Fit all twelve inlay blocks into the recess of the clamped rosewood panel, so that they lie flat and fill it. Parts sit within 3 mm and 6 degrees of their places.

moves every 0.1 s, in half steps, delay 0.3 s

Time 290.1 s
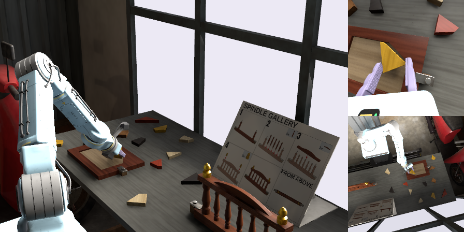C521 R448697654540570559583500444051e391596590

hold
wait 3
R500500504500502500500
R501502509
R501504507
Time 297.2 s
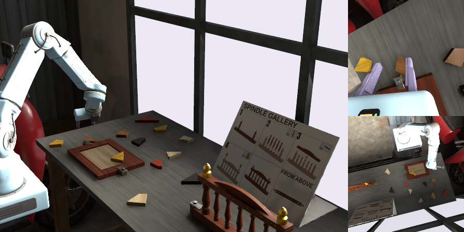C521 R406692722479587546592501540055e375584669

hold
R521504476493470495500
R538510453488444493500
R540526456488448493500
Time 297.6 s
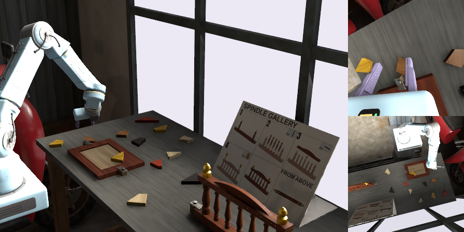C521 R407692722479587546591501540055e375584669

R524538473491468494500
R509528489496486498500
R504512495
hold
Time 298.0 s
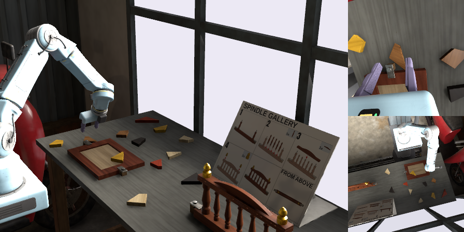C521 R413696714471590532575501567055e381589671

hold
hold
hold
hold
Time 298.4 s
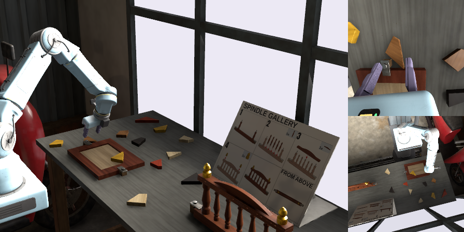C521 R413698713470591530572501569055e382590672

R481506510501504498495
R463514517499506497500
R464522515498504499500
R478526511500502500500
R491524505
R495520502
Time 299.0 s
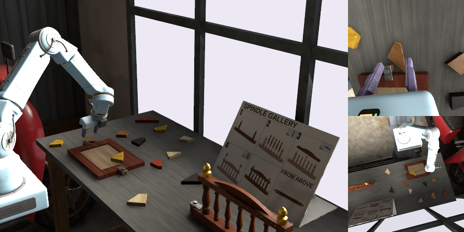C521 R408700716472591530574501567050e378591674

R500514500
R500508500
hold
R498500499500500500487
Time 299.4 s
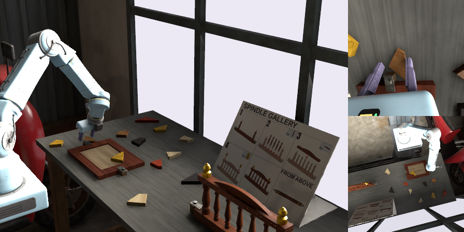C521 R406705717472591530574501567050e379594676

hold
R500500500
hold
R500500500500500500493
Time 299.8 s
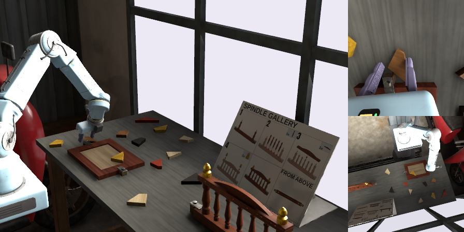C521 R406706716472591531574501567046e379594676

hold
R500494500
R500466500
R502438496500506500500
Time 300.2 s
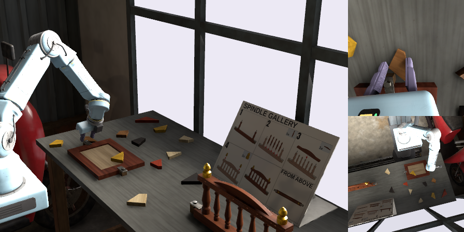C521 R406706716472591531574501567040e379594676

R507448483502528501500e482458471
R514474471505556504500e488462471
R520486461507580505500e492460467
R524484451507594503500e491454459
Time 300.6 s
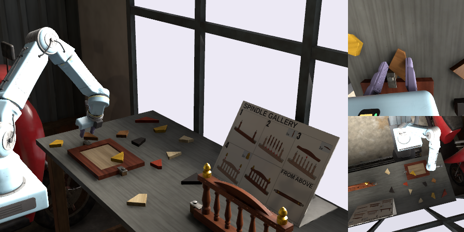C521 R407697716473591532577500564040e376587671

R523486449508596501500e486458460
R520490450506588500500e468472478
R520492452505584498500e449486499
R519494454503586497500e438494509
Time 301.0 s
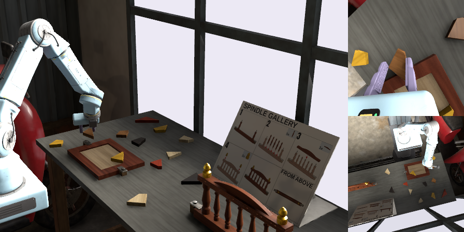C521 R411694707496588547600501507040e374578663

R520496452503588497500
R522498446503596497500
R521500444502600496500
R521500442500604496500
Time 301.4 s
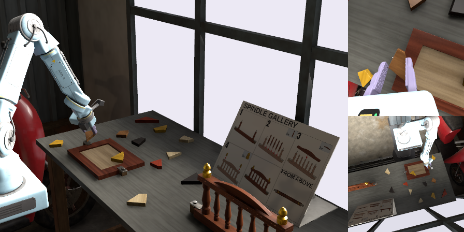C521 R415692696527587542584500445040e362576664

R521500442499604497500
R520500439500604500500
R520500441499604502500
R518502440499606502500
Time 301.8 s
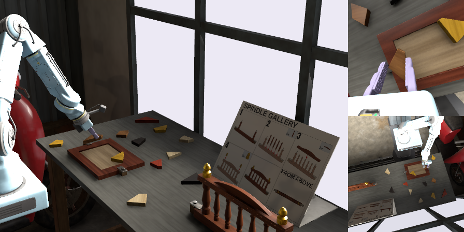C521 R419692683551585512523500403040e350580669

R520504441501604503500e527530528
R520506439502606505500e545532527
R518510440504606506500
R515514441505604504500
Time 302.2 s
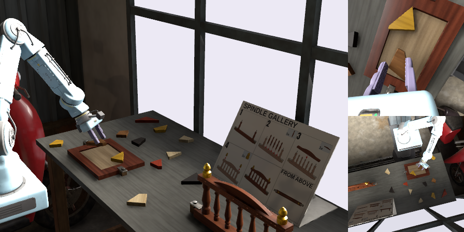C521 R423692670543586473448500415040e352585674

R514514443507602503500
R513512451508590501500e571520501
R511510461506572500500e556516499
R505506476504546500500e538510498
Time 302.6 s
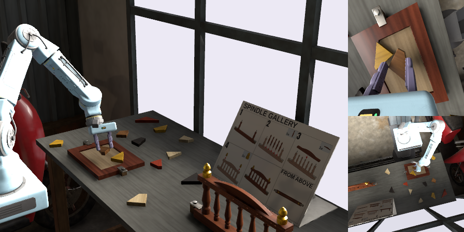C521 R426695657510588454403499477040e367591677

R503502486502524501500
R500502494500510500500
hold
hold
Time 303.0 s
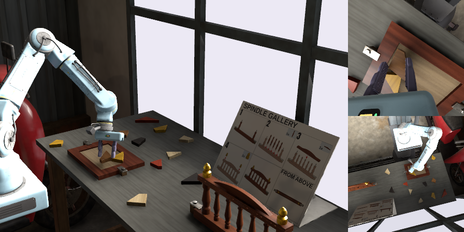C521 R428696650489590459403499523040e375593676

hold
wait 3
R501500498
R500500496
R500504496
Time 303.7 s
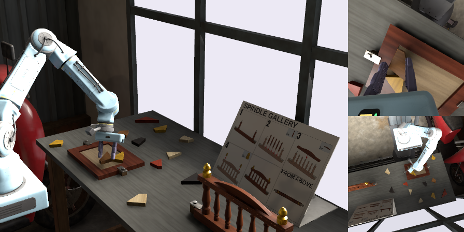C521 R428697649489590459403500526040e376593677

R499510497
R499522497
R499530497
R499524497
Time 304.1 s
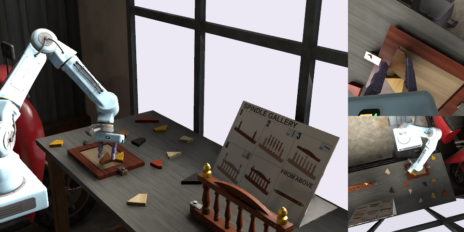C521 R428698649489590459403500526040e376594677

R500508496501498498500
R500500496
R499500497500500500500
hold
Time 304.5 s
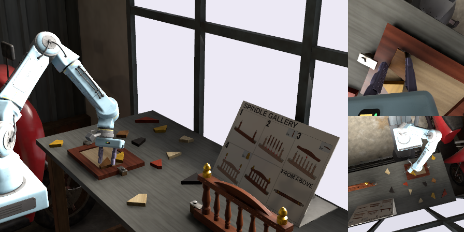C521 R428702648489590459403500525040e378596678

hold
R498500499500500500510
R498500499500500500506
hold
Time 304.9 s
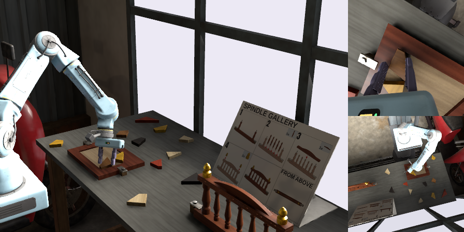C521 R428702648490591459403500525040e378596678

hold
hold
R499500502
R497486501
R497460501
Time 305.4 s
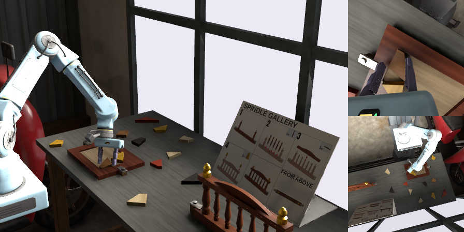C521 R427702648490591459403500525046e378596678

R512452503497492501520
R536468506490476503500e492502503
R559484513484460502500
R575486517478448500500
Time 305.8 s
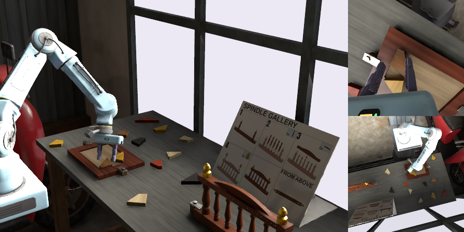C521 R428695648490590458403500523047e375592675

R584488517477440499500
R588494518477438497500
R587502520479438494500e500542526
R585508519480438490500
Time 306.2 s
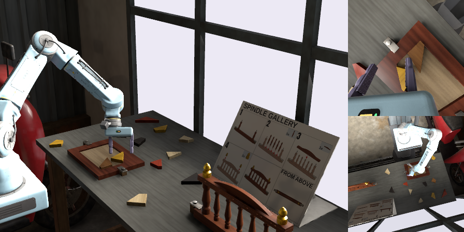C521 R443692651507583445401500486066e377598679

R579518519481442488500
R569526517485450490500
R552526515489460491500
R529518508494476493500
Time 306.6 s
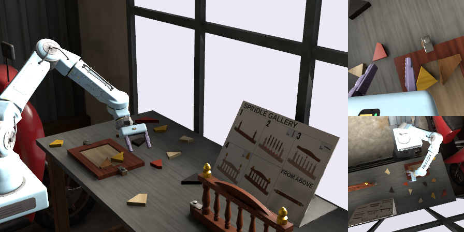C521 R461693655537573443416499445066e377607684

R514508502
R504504500501496498500
hold
hold
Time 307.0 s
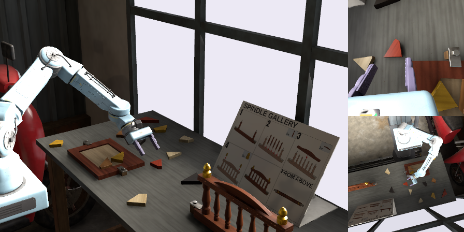C521 R469697657550568447429499430066e378613687

hold
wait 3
R523518490500500500494
R544534481
R537536483
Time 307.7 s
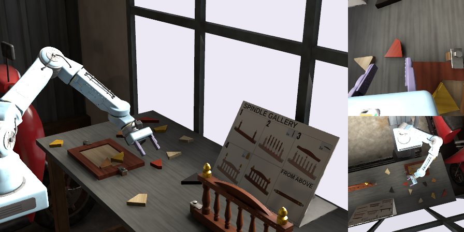C521 R469698657551568448429499429066e378613687

R515528489
R505516498501500498500
R504510500
hold
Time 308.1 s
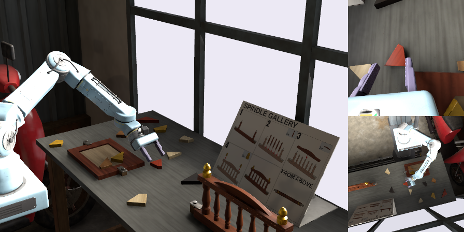C521 R475704654551568448429499429060e386619687

R500500500500500500487
hold
hold
hold
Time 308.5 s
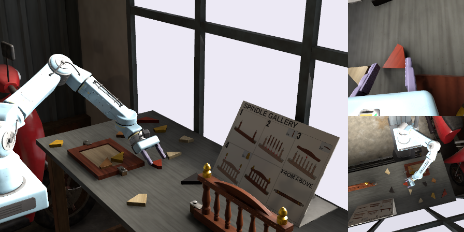C521 R476705653552568448429500429060e386620687

R500500500500500500492
hold
R500494500
R500466500500500500504
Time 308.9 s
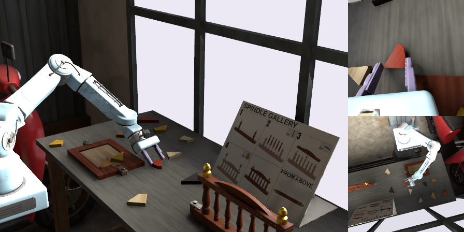C521 R476705653552568448429500429051e386620687

R497438501500496500500
R487448506500480500500
R476476512500460500500
R469490518498444499500
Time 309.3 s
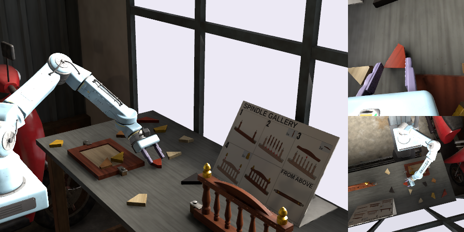C521 R476700653552568448429500429051e385614685

R465488518500434500500
R460490518500432500500
R460490518500432500500e474470489
R459490520500430500500e502454473
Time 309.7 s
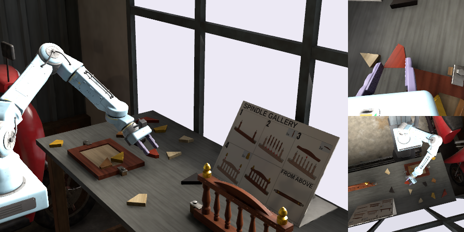C521 R471695656566568467456499410051e375606685

R459490520500426500500e524446462
R457492521500426500500
R454496522502422501500
R455498521502422501500
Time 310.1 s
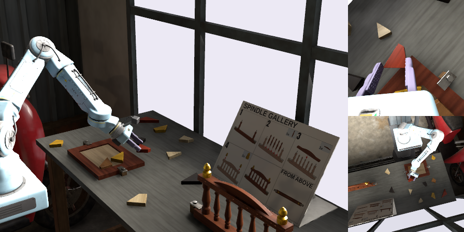C521 R462692660573568504507499400051e373598680

R455500521500420500500
R452500522500420500500
R453502520501420503500
R453502520501420503500
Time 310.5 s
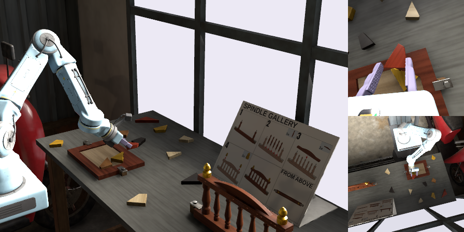C521 R452691665559568543560499420051e382593674

R453500520500420500500
R451500519500418500500
R452500517500420500500
R454504518499420502500e516522509
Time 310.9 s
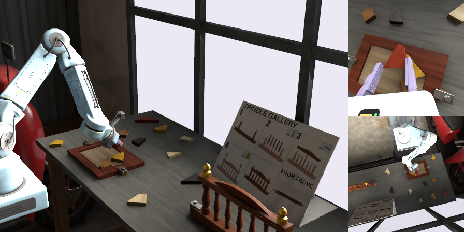C521 R441691670524568569594500467051e392593669

R454506518499420502500e508530518
R454510518500420500500
R452512517500420500500
R452512517500420500500
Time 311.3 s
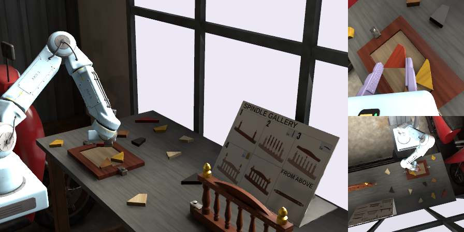C521 R430692674481568571597500525051e395597670

R454514518500422500500
R455514516500424500500e469538539
R460512514500434500500e463536537
R468510511500450500500
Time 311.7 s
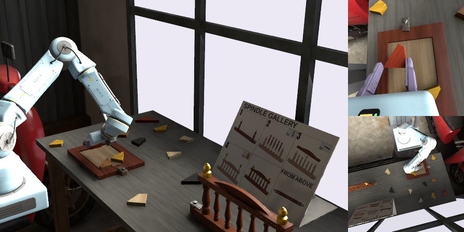C521 R420694678444568548565500576051e393603676

R481506505497470501500
R492502503498484499500
R497502501500494500500
hold
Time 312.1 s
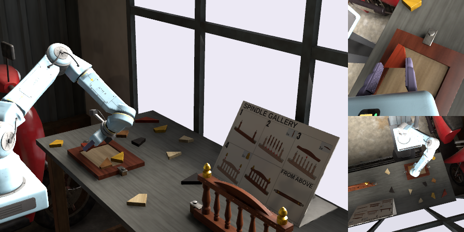C521 R412696681429568519527500596051e387609682

hold
hold
hold
hold
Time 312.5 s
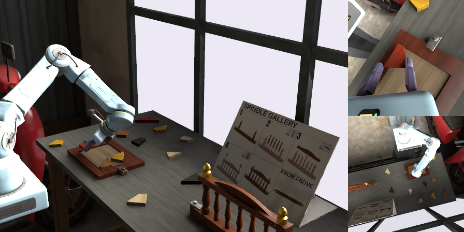C521 R411697681428568516522501597051e386610682

hold
R499500502
R498502506501502498500
R498504506
R499510502
R500524500
R500532500
R497522501
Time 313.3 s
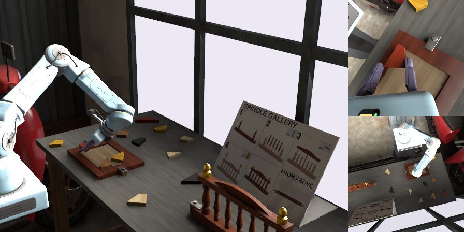C521 R411697681429568517523500597051e386610683

R496508500
R496502500
R497500501
hold
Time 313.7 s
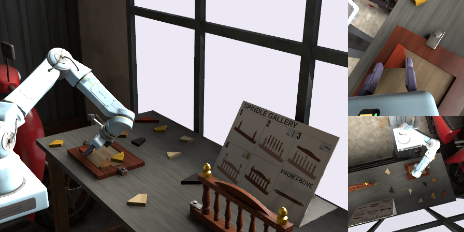C521 R411702682429568517523500597051e386614684

hold
R497500501501500503510
R497500501501500503506
R499500502500500500500
hold
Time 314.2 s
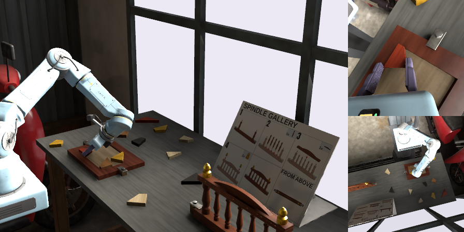C521 R410702681429568516523501597051e386614684

hold
R502498501
R502482501
R502456501
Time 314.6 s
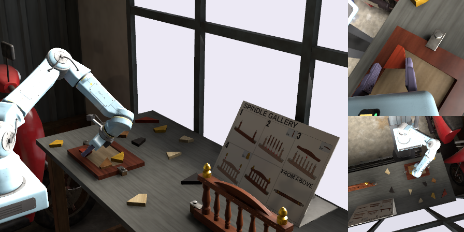C521 R410702682429568516523501597057e386614684

R517450511500510500515
R546468531501524503500e529478477
R576484552501540503500e554496474
R596488567501552503500e565500468
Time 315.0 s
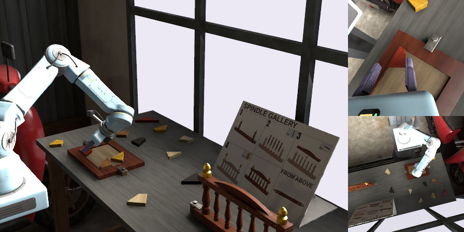C521 R411695683429568519526501597057e386607681

R610488575503558503500e566504466
R615492577503560503500
R615496579504562502500
R613498578504562502500
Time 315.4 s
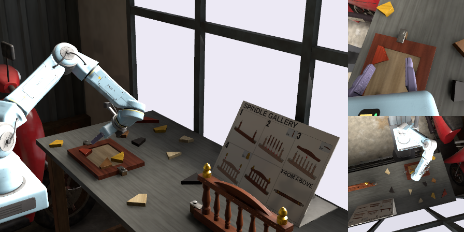C521 R431692696438567542557501582072e398607675

R614498576504560502500
R615500577504562502500
R612508576504560500500e518548509
R614518576504562500500
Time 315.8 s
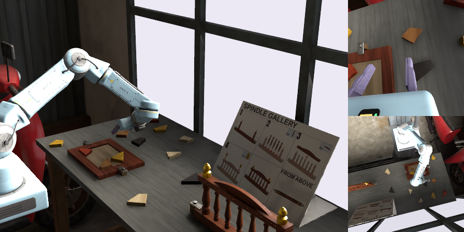C521 R456691712462565566587501550072e408612671

R605526571504556500500
R592528561504550500500
R568524545503538499500
R541516527503524499500
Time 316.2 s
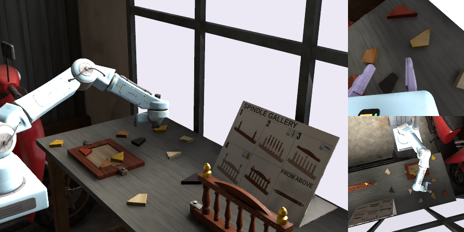C521 R480694728492563577600501509072e413624673

R519506512501512498500
R507504503
hold
hold
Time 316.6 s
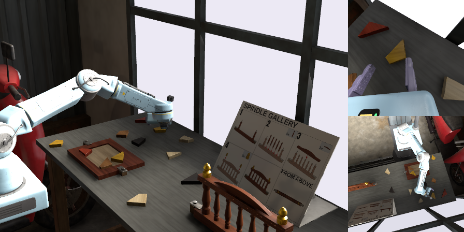C521 R490698734508562578599501489072e415632674

hold
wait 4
Re511488489
R502500501e517480479
R503498499e520480478
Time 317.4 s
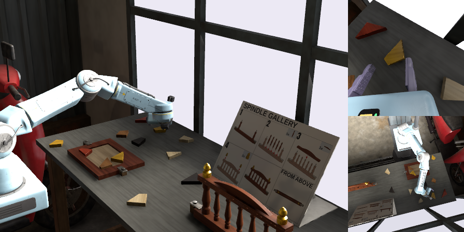C521 R490698734508562578599501489072e415632674

Re518480477
Re519480475
R501498498e519482475
Re519484475
